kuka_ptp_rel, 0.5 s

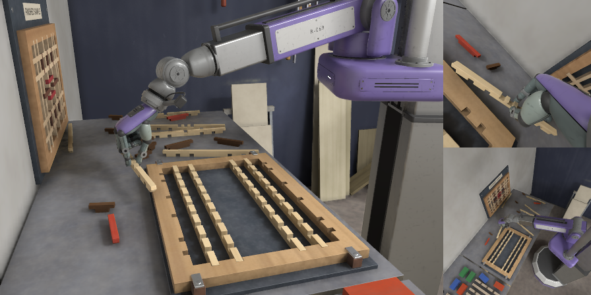R joints -29 77 116 1 -40 -1, 649 347 861, 0 0 -100, 87 49 0, 0, tips 15 40 121, 16 63 122, 7 33 77, -8 29 68, -17 31 60. Torso joints 700. Base. Camera 399 1187 1202, 5 -94 -34, -100 -5 0

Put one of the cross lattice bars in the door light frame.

PTP_REL {A1 -2.44, A2 0.48, A3 -22.9, A4 15.49, A5 -3.01, A6 -24.41}
GRIP(0.5)
